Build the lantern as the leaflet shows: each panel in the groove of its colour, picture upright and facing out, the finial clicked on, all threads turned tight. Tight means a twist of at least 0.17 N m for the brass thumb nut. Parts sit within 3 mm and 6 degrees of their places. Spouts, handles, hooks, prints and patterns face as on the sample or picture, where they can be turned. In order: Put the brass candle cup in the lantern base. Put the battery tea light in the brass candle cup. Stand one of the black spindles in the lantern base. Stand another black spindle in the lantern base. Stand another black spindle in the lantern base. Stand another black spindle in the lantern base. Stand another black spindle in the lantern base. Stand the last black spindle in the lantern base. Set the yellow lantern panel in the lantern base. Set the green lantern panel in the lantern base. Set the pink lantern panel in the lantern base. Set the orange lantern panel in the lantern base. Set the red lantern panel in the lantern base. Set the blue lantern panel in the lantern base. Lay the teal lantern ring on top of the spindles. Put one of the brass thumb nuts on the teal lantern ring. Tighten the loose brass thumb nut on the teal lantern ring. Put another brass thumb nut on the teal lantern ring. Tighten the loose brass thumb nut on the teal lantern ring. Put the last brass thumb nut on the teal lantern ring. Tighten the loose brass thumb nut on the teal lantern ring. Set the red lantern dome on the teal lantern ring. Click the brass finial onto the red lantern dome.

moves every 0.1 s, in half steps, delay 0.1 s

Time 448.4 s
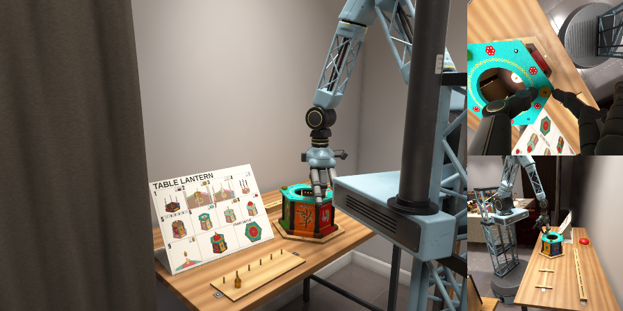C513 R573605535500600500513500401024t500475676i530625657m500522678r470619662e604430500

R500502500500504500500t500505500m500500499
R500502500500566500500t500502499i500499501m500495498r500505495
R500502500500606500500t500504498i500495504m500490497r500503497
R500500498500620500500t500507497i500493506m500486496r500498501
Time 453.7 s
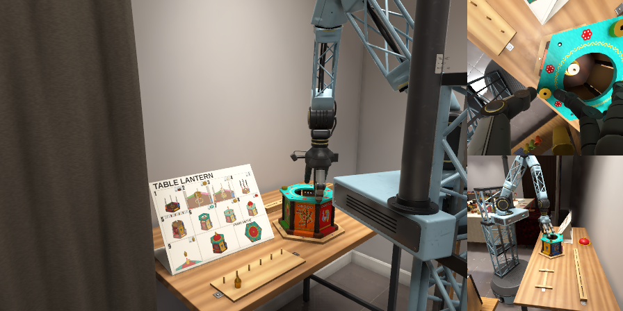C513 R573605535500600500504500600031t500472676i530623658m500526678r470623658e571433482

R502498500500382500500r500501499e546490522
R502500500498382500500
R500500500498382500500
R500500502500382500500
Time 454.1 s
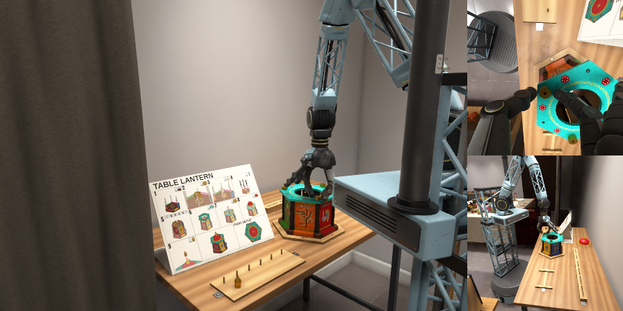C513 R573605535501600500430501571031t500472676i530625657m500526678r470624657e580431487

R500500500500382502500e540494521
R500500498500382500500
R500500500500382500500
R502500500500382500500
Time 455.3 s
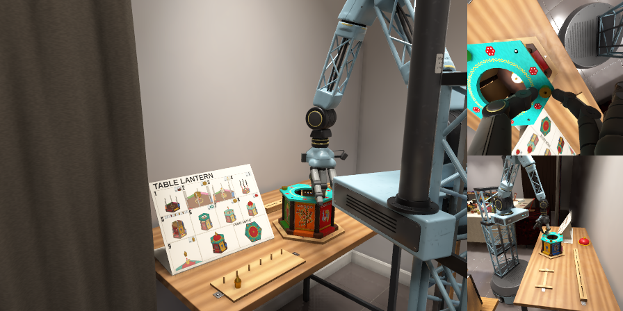C513 R573605535500600500513500401023t500475676i530625657m500522678r470624657e604430500

R500500500500504500500t500505500m500500499
R500502500500566500500t500502499m500496498
R500502500500606500500t500504498i500497502m500491497r500497503e460498479
R498500500500620500500t500506498i500493506m500486496r500493506
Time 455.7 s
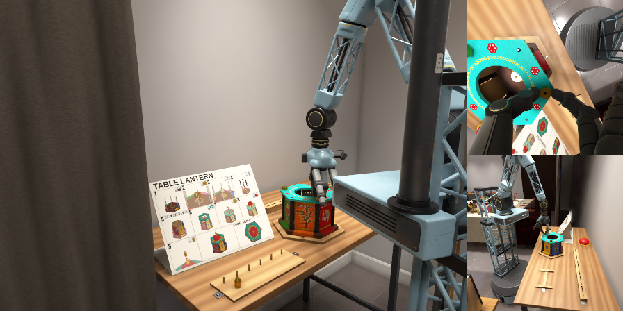C513 R573605536500600500499500400020t500478676i530625657m500521678r470624657e605430501

R498498500500620500500t500507497i500493506m500486495
R500498500500620500500i500492506m500488496r500492506e459498477
R500500500500618500500i500492506r500492506
R500500500500618500500i500492506r500492506
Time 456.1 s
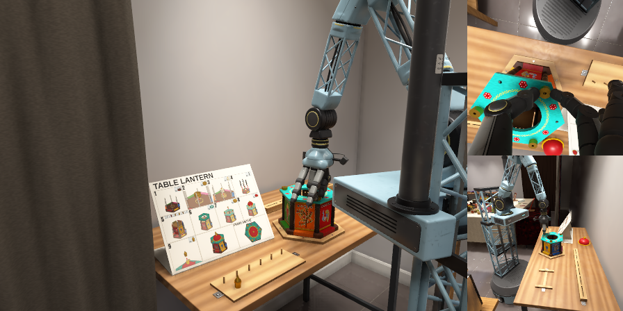C513 R573605535500600500425500434018t500478676i530616664m500519678r470616664e597430496

R500500500500618500500i500492505r500492505
R500498500500620500500i500492505r500492505e457502476
R500498500500620500500i500492505r500492505
R500500500500618500500i500492505r500492505
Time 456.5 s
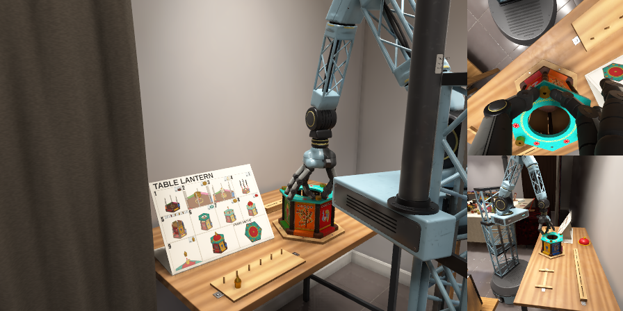C513 R573605536500600500401500511018t500477676i530607670m500519678r470607670e589430492

R500500500500618500500i500492504r500493504
R500500498500618500500e455508474
R498498498500618500500
R498498498500618500500i500496501r500498501
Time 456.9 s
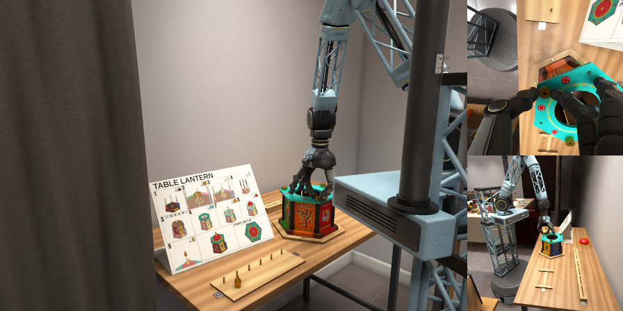C513 R573605536500600500441500581018t500477676i530598675m500519678r470599675e581431488

R500500498500618500500
R498500498500616500500e449514473
R498500500500614500500
R498500498500612500500
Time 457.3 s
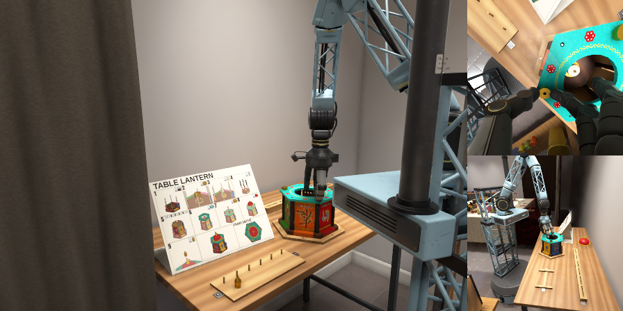C513 R574605536500600500519500598018t500478675i530594676m500519678r470598675e572433483

R498500500500612500500e447520471
R498500500500610500500
R498500500500608500500
R498500500500606500500
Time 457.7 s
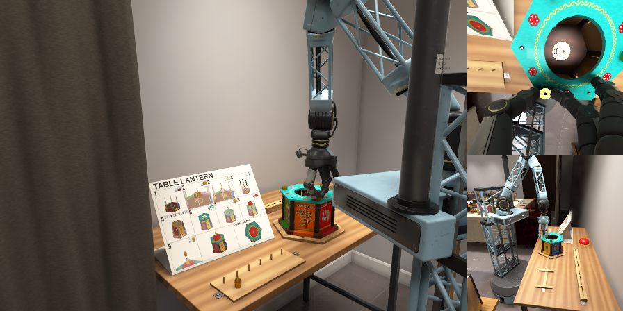C513 R573605536500600500583500556018t500479675i530594676m500520678r470598675e561437477

R498500498500604500500e443528471
R498500498500602500500
R498500500500600500500
R500500500498600500500m500486495r500499500e449534473
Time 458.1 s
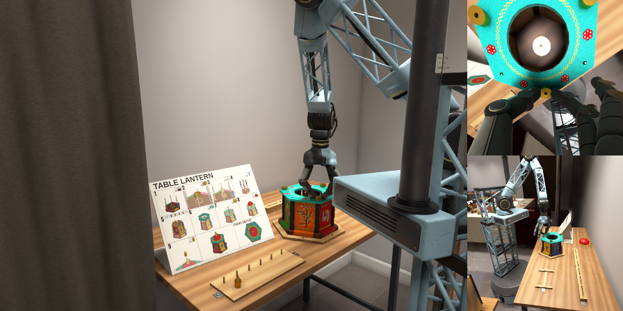C513 R573605536500600500599500487018t500479675i530594676m500521679r470598675e551442472

R500500498498598500500
R498502498500592500500r500499500
R498500498500560500500r500498501
R500500500
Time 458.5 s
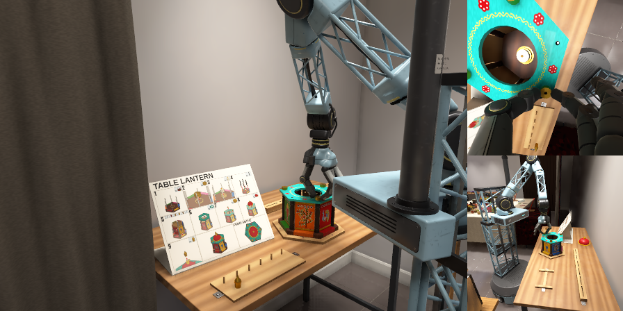C513 R573605536500600501571501429018t500480675i530594676m500521679r470597676e542448467

R498502500498504500500
Rr500499500e494504499
hold
hold
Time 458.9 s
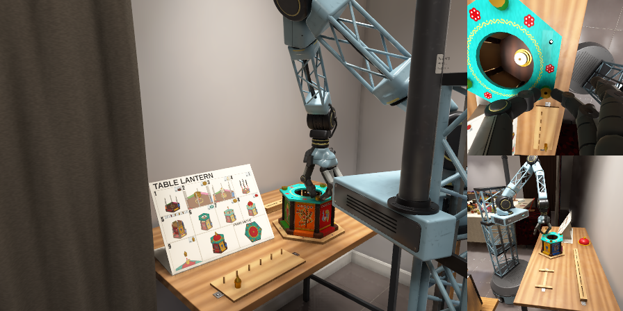C513 R573605536500600500566500425017t500480675i530594676m500521679r470595676e540450466

R500500500500500500500
hold
hold
hold
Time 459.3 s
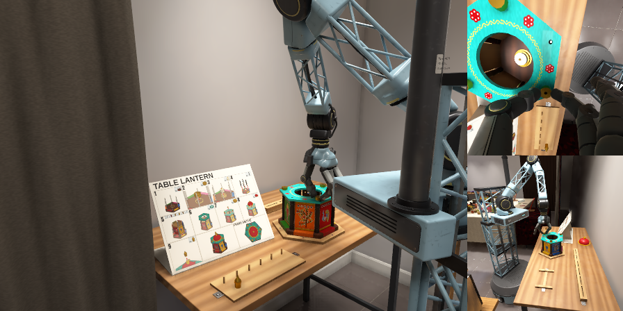C513 R573605536500600501566501425017t500480675i530594676m500521679r470595676e540450466

R500500500498500500500t500502499m500491497
R500500498498496500500t500501500m500498500
R500500498500464500500t500499500m500501500
R500498498500426500500
R500498498500404500500t500499500m500501500
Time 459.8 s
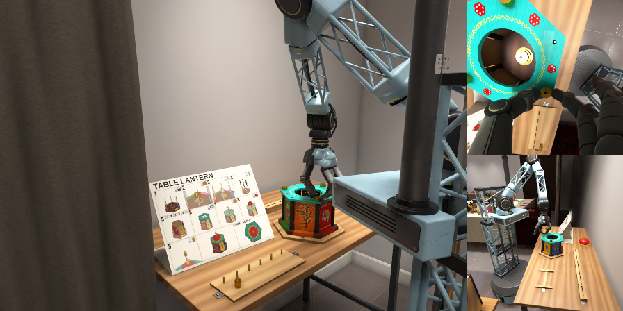C513 R573605535500600501576501435020t500479675i530594676m500523679r470595676e541449466

R502498500500398500500t500498500e545470524
R502500500500398498500t500495500i500504498m500504499r500504498
R502500500500398498500t500495500m500505499
R500500500500398500500i500512494m500503499r500512494
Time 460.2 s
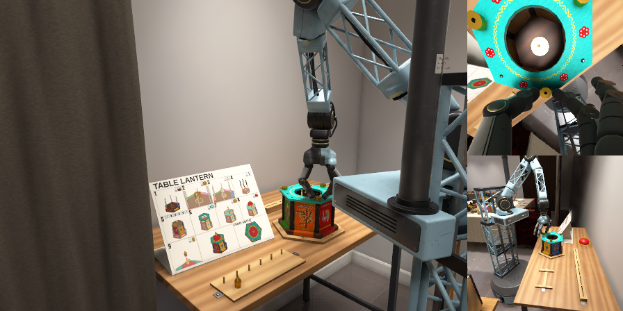C513 R573605535500600500600500499025t500476675i530596675m500525679r470596675e550442471

R500498500500396500500t500497501i500515492r500516491
R500498500500392500500i500520488m500499500r500516490
R500500500500390500500i500517489r500516489e549480526
R502500500500388500500t500499500i500513491r500512491
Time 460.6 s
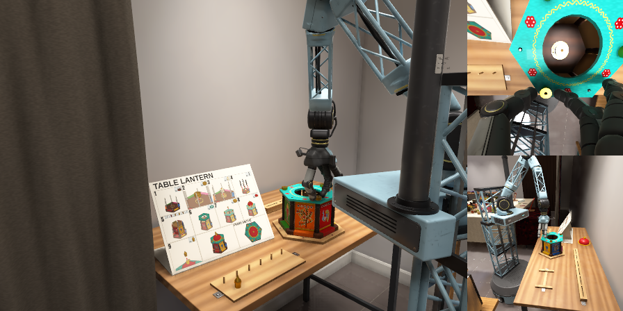C513 R573605535500600500574500567031t500473676i530614665m500527678r470612666e561437476

R500500498498388500500t500499500i500507494r500509493
R500498498500388500500i500503497r500505496
R502500500500386500500i500503497r500503497
R502500500500384500500
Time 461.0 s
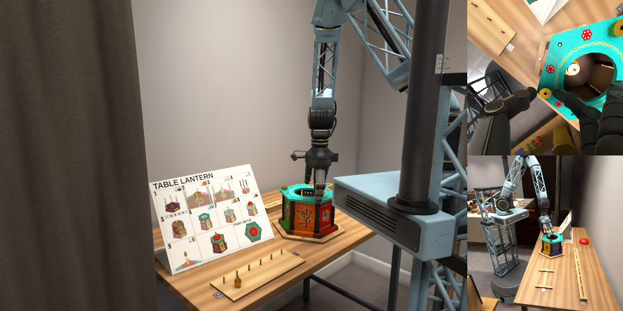C513 R573605535500600500505500600031t500472676i530621661m500526678r470624658e571433482

R500500500500382500500r500501499e541490523
R500498500500382500500i500505496
R500500500500380500500
R502500502500382500500i500503497
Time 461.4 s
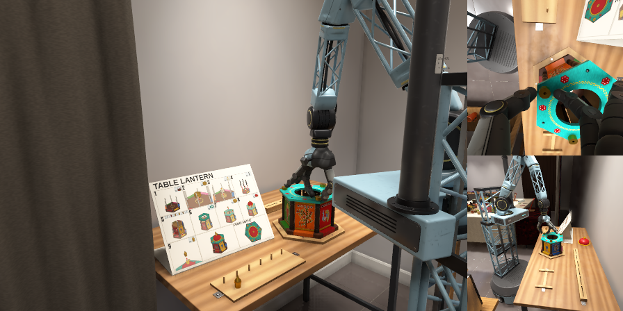C513 R573605535500600500430500571031t500472676i530624658m500526678r470625656e580431487

R502500500498382500500
R500498500498382500500
R500500500500382500500i500499500e536498519
R500500500500382500500
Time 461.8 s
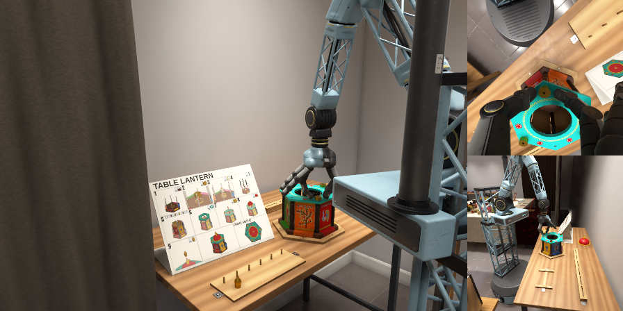C513 R573605535500600500400500496031t500472676i530625656m500526678r470625657e589430492

R500500500500382500500
R500498500500382500500i500501500
R502500500500382500500i500500501
R500500500500380500500i500500501
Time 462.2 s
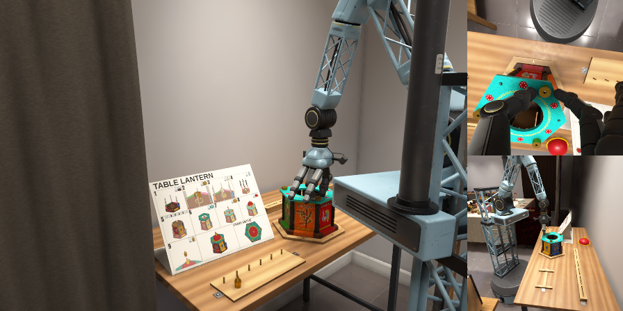C513 R573605535500600500436501423031t500472676i530626656m500526678r470625657e596429495

R500502500500382500500t500503500m500496500e537502523
R500502500500382500500t500507500m500493500
R500504500500404500500t500510500
R500502500500444500500t500505500m500495500
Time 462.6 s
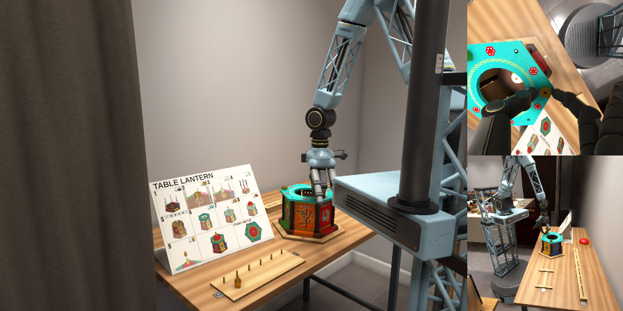C513 R573605535500600501513501401024t500475676i530624658m500522678r470625657e604430500

R500500500500504502500t500501500m500499500
R500500498500560502500t500501499m500494498r500499501e477498487
R500502500500598500500t500504498i500497502m500489496r500493506
R500500500498610500500t500507497i500493506m500487495
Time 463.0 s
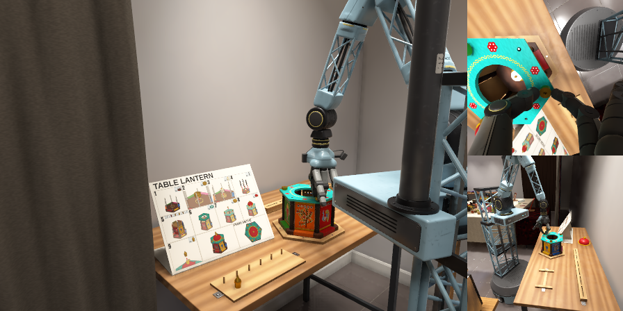C513 R573605535500600500502500400020t500478676i530624658m500521678r470624657e605430501

R500500500498612500500i500490508r500493506
R502500500500610500500t500507498i500492506r500492506
R500500500500610500500i500494504r500492506
R500498500500610500500i500497502r500492506e459500477
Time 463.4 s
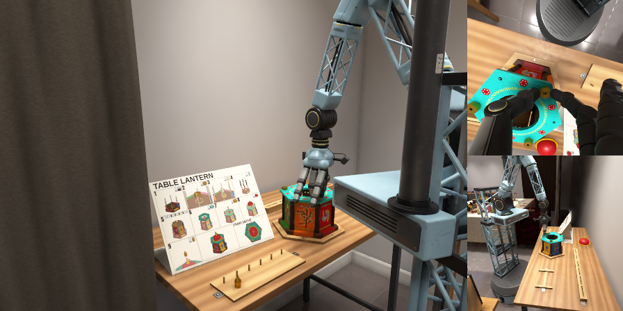C513 R573605535500600500431500428018t500478675i530610669m500519678r470615665e598430497

R500500500500610500500r500492505
R498500500500610500500i500502499r500492505
R500500500500610500500r500492505
R500500500500610500500r500492504
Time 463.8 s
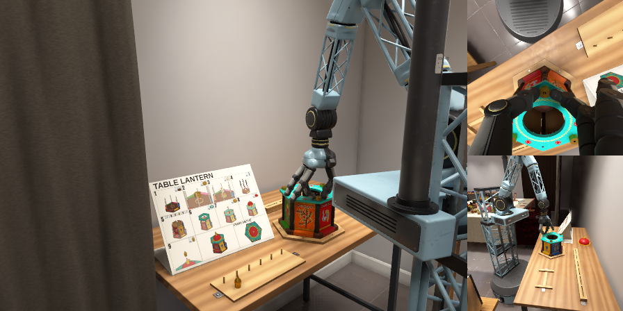C513 R573605536500600500400500497017t500478676i530606671m500519678r470606671e590430493

R498500498500610500500
R500500498500610500500
R500500500500610500500m500490497r500496502e457508476
R498500500498610500500
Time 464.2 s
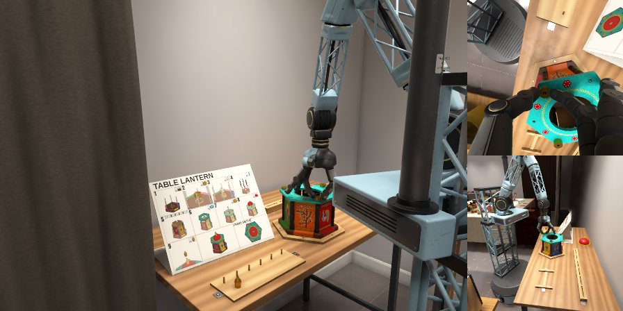C513 R574605536500600500426500567017t500478676i530608670m500519678r470599674e583430489

R498500498500608500500
R498500500500608500500
R498500498500610500500e453512476
R498500500500610500500
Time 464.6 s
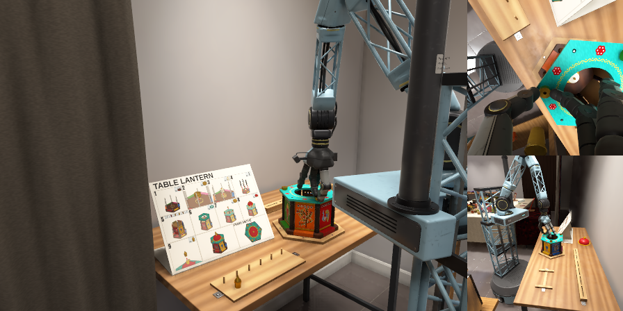C513 R574605536500600500493500600018t500478676i530608670m500519678r470596676e574432484

R498500500500610500500
R498502500500610500500e449520473
R498502500500608500500
R498500500500606500500
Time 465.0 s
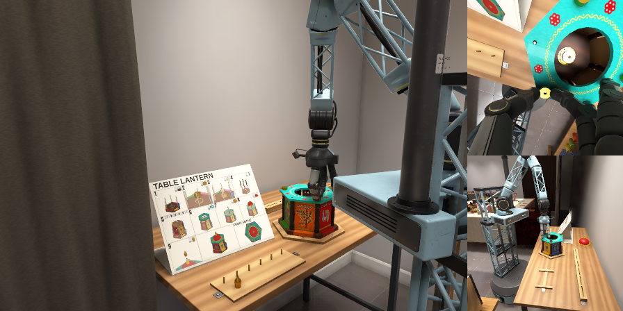C513 R574605536500600500565500576017t500479676i530608670m500519678r470596676e565435479

R498500500500586500500e457520476
R498502500500548500500
Rm500488496r500499500
R500500500
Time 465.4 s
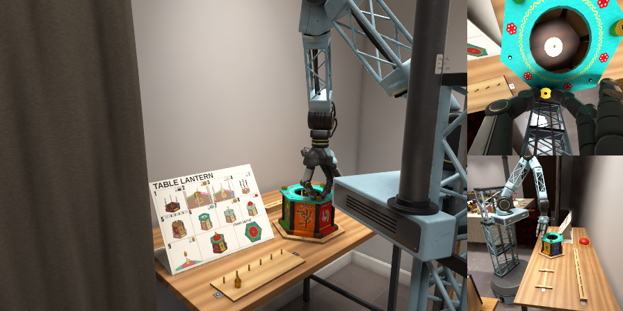C513 R573605535500600500593500536017t500480675i530608670m500521678r470596676e557439475

hold
Rt500504498m500489496
R500502500500496500500t500501500m500496499
R500502500500490500500t500499500m500501500
R500500500500456500500
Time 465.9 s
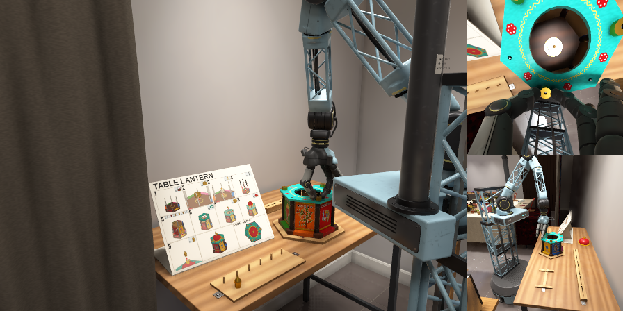C513 R573605536500600500593500537018t500480675i530608670m500521678r470595676e557439475

R500498500500418500500t500499500m500501500
R502496500500394500500t500498500
R502498498500390500500t500497500m500502500e547480524
R500500498500390500500t500494500i500505497m500504499r500509496
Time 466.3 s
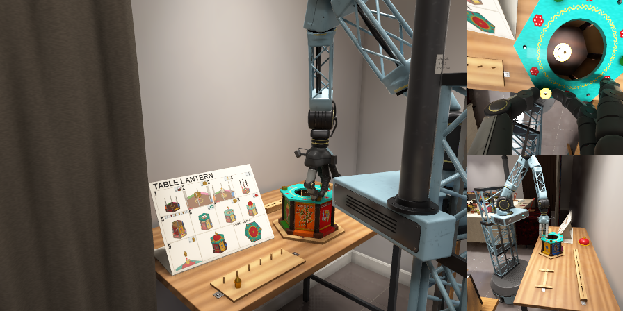C513 R573605536500600500567500574021t500478675i530608670m500523679r470595676e564436478

R500500500500388500500t500494500i500508494r500519489
R500498500500386500500t500496500m500502499r500520488
R502498500500384500500i500512490r500518488
R500500500500382500500i500512490r500512491
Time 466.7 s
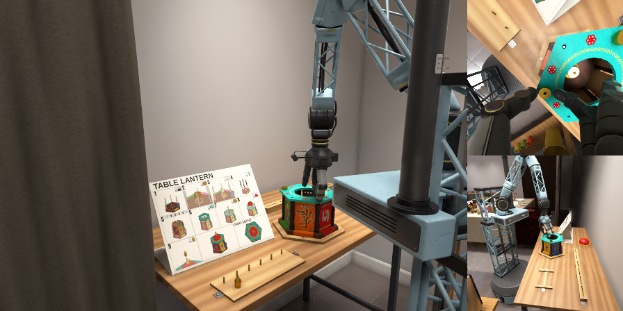C513 R573605535500600500495500600030t500473676i530612668m500526678r470610668e573432483

R502504502500382500500r500509493e539494525
R502504500500402500500i500509492r500506495
R500502500500446500500i500505496
Ri500505496
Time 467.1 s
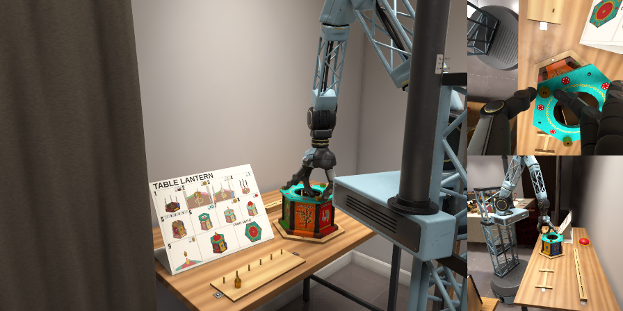C513 R573605536500600500426500567030t500472675i530621661m500526678r470623659e581431488

R500500500500500500500
hold
hold
hold
hold
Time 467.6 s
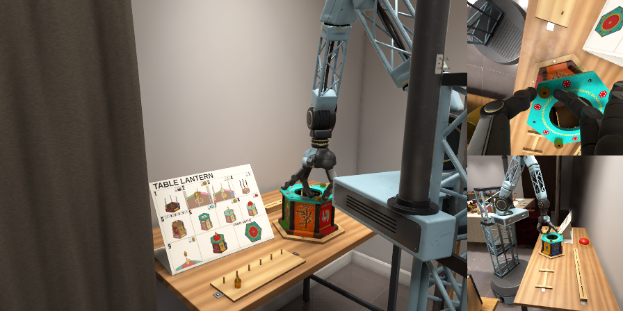C513 R573605536500600500421500561030t500472675i530623658m500526678r470624657e582431488

R502502498503498506500
R504504499507498511500t500501500m500499500
R506504499507498509500t500504500m500496500
R504502501504496502500t500508500m500492500
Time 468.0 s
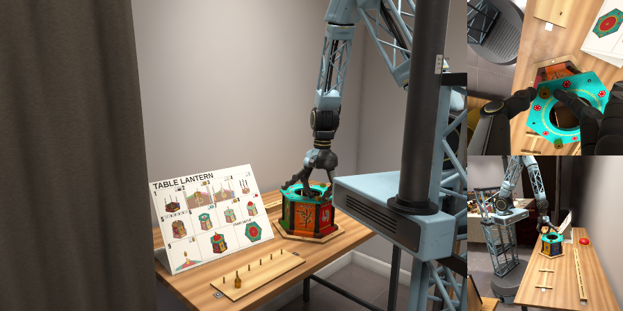C513 R574606535496600503420495560030t500473675i530623658m500526678r470624657e586430490

R498502500500494500500t500506500m500494500
R500500500500494500500t500505499i500500499m500492498r500498501
R502500500500496500500t500512495i500497502m500482492r500493506
R500500500500496500500t500519492i500494505m500471486r500493506
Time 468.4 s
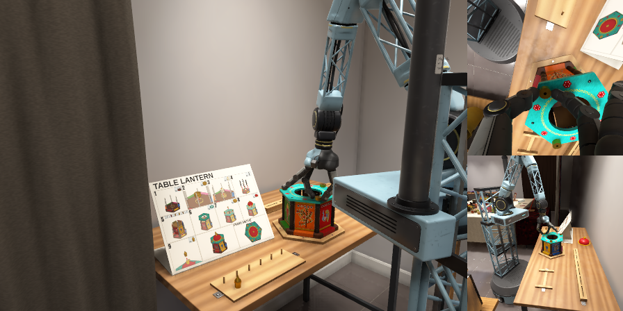C513 R574606535495600503418494557021t500477676i530622660m500521678r470623658e588430491

R498500500500498500500t500519491i500493505m500469485r500492506
R500498500500502500500t500520492i500494504m500469486r500492506
Ri500496503r500492506
Ri500499501r500492505
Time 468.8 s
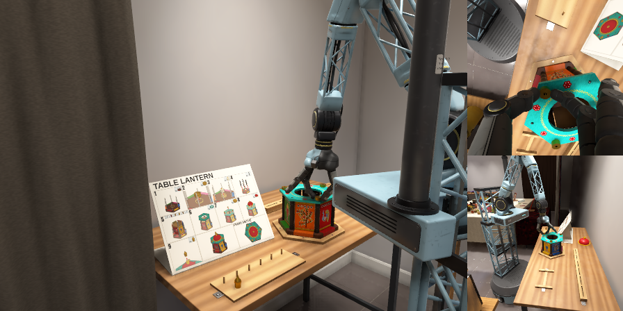C513 R574606535495600503418494557018t500478675i530608670m500520677r470614666e587430491

Rr500492505
Rr500492505
Rr500492505
Ri500499500r500492504
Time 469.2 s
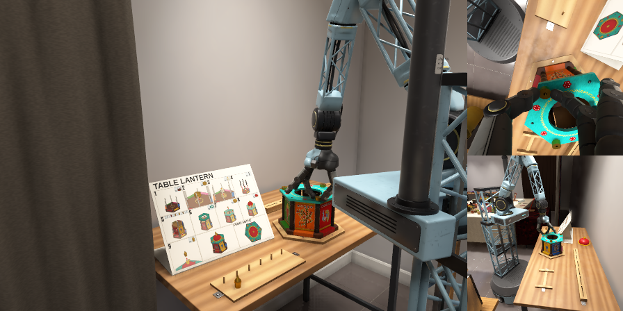C513 R574606535495600503418494557017t500478675i530609670m500519677r470604672e587430491

hold
hold
Ri500496502r500496501
Ri500493504
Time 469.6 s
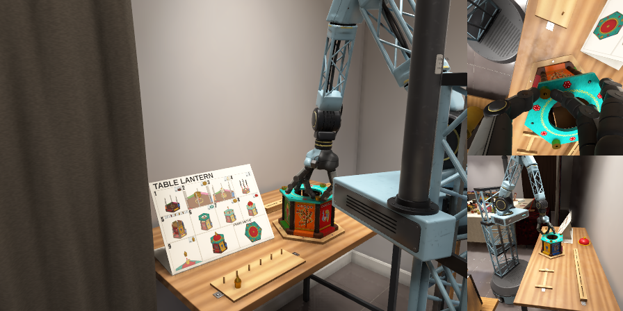C513 R574606535495600503418494557017t500478675i530607670m500519677r470597675e587430491

hold
Ri500494503
hold
R500498500500510500500
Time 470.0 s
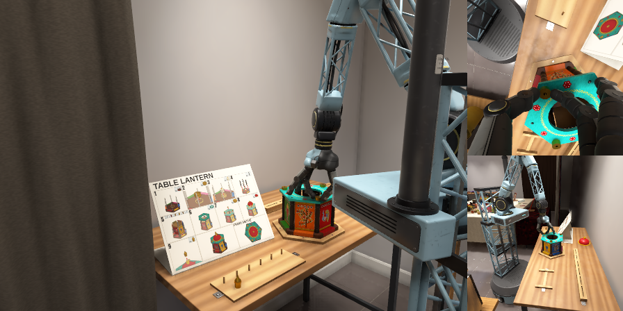C513 R574606535495600503418494557017t500478675i530600674m500519677r470594676e587430491

R500498500500526500500i500497501m500470486
R500498500500536500500
R500498500500538500500
R500498500500538500500i500498501
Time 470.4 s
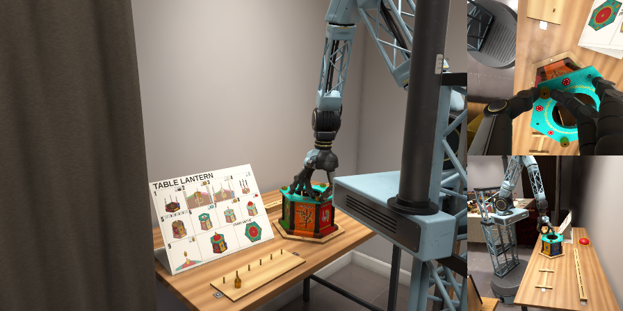C513 R574606535496600504429494571017t500478675i530596676m500519677r470594676e586430490

R500498500500538500500
R500498500500538500500
R500498500500538500500
R500498500502538500500
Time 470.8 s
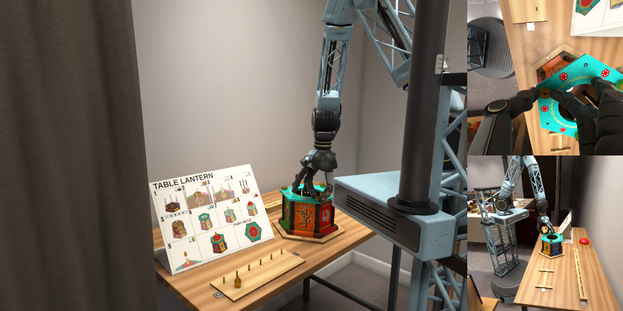C513 R574606535497600505450494587018t500478675i530594677m500519677r470594676e582430488

R500498500502538500500
R500498500500538500500
R500498500500538500500
R500498500500538500500
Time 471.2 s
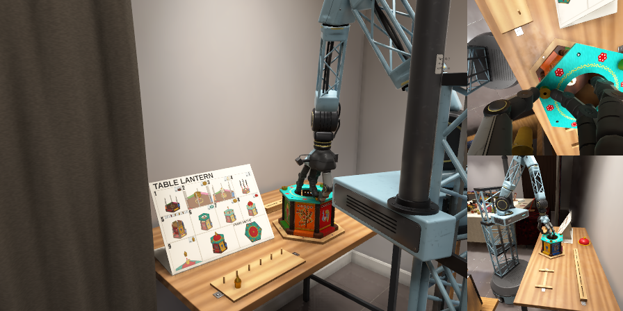C513 R574606535499600506475494597018t500478675i530594677m500519677r470594676e578431485

R498498500500538500500e472506482
R500498500500538500500
R500498500500538500500
R500498500500538500500
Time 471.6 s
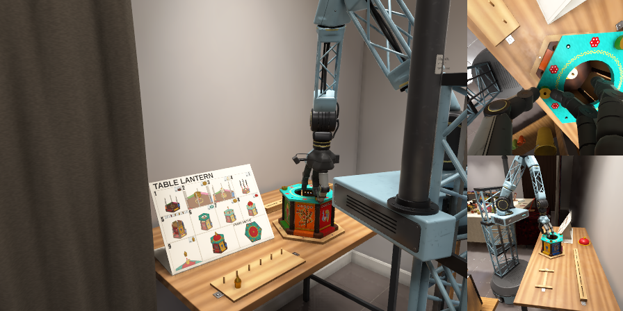C513 R574606535500600506500494600018t500478675i530594677m500519677r470594676e573432482

R496498501500538500500
R496498501500538500500
R496498501500538500500
R498500500500536500500e468510484
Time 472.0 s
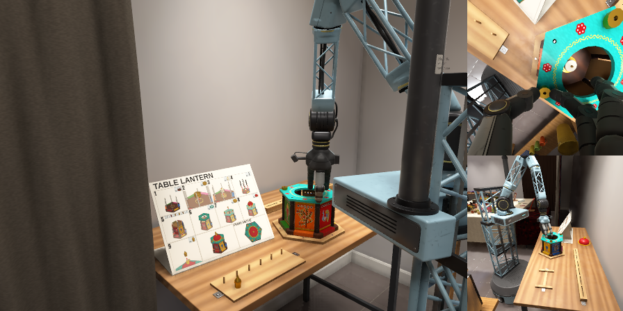C513 R574606535502600506527494596016t500478675i530594677m500518677r470594676e569433480

R500500500500536500500
R500500500500538500500
R500500500500538500500
R500500500500530500500
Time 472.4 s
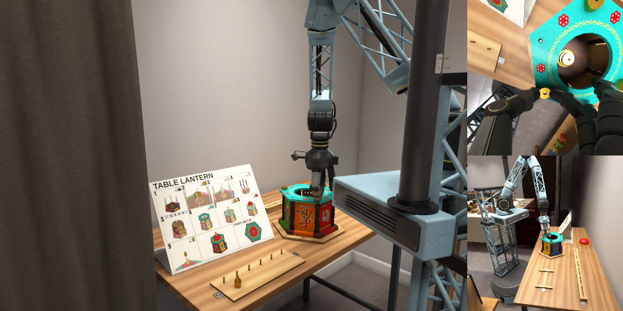C513 R574606535503600505550494586016t500479675i530594677m500518677r470594676e563435477

R500500500500516500500
R500500500500506500500
hold
hold
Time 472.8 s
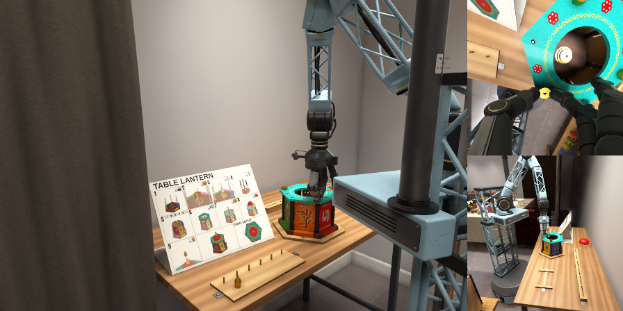C513 R574606535503600505558494581016t500479675i530594677m500518677r470594676e561436475

hold
hold
R500502500
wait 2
R500504500t500515494m500478491
Rt500505498m500492497
Rt500499500m500500501
Rm500501500
Rt500499500
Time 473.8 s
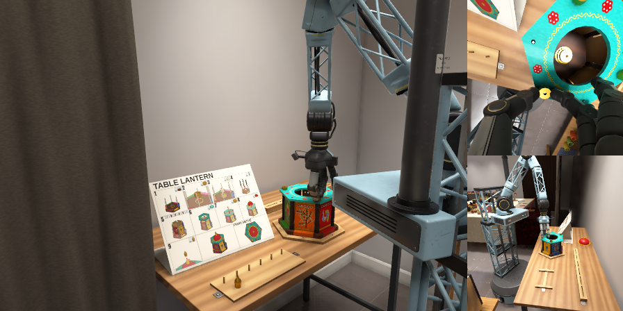C513 R574606535503600505558494581019t500477675i530594677m500520678r470594676e561436476

Rt500499500m500500499
Rt500497500i500504498m500503500r500504498
Rt500494500i500513493m500506500r500512494
Rt500494500i500517491m500507500r500516491
Rt500496501i500516490m500507501r500521488
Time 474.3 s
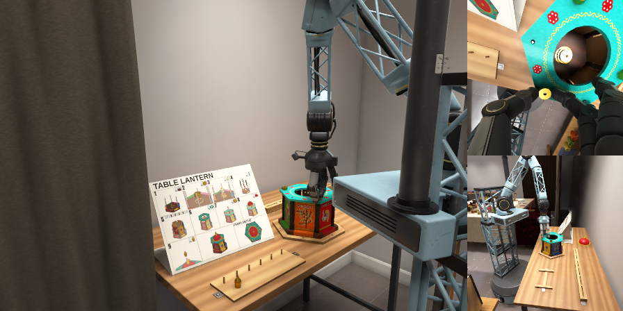C513 R574606535503600505559494581025t500474675i530598675m500522677r470598674e561437476

R500492500t500499500i500516489m500505501
R500478500i500514490m500502501r500511493
R500466502500502500500t500499500i500511492m500502500r500508494
R499460504500506500500m500500501
